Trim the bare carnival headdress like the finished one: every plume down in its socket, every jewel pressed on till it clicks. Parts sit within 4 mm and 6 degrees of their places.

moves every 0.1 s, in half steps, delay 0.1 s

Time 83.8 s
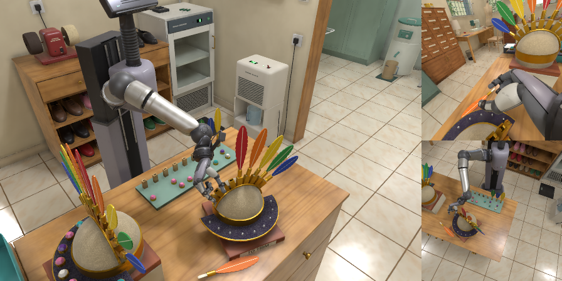C535 R502658404564560452436507423019t512517604i513561606m505536562r492534556e426602470

R482520413499456514500
R478520416499456511500
R478520419499456511500
R478518424499458508500
R480516430498460507500
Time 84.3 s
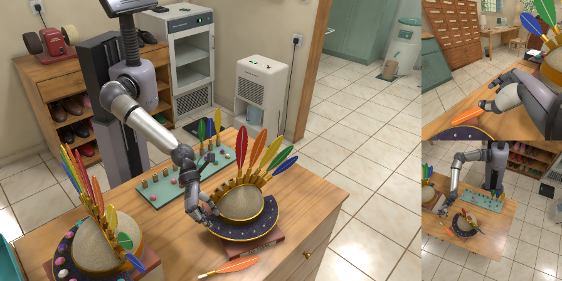C535 R499663386570567475464503407019t512517604i513561606m505536562r492534556e421611464

R485512439497464505500
R486508449495470504500
R486506465497478503500
R489502481
hold
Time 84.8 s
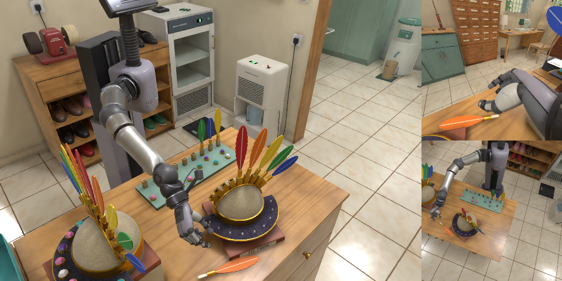C535 R496666375571569490485501401019t512517604i513561606m505536562r492534556e420625460

hold
hold
hold
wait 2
Re493514495
hold
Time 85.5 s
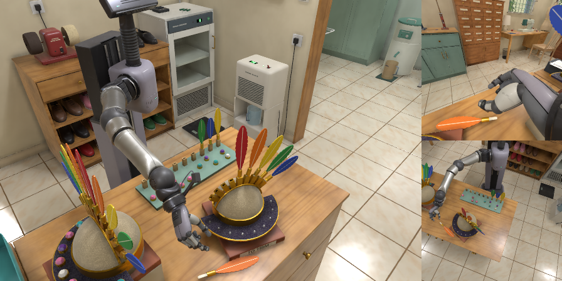C535 R496666375571569491487501401019t512517604i513561606m505536562r492534556e420626460

Re488526492
hold
Re488528495
hold
Re489530496
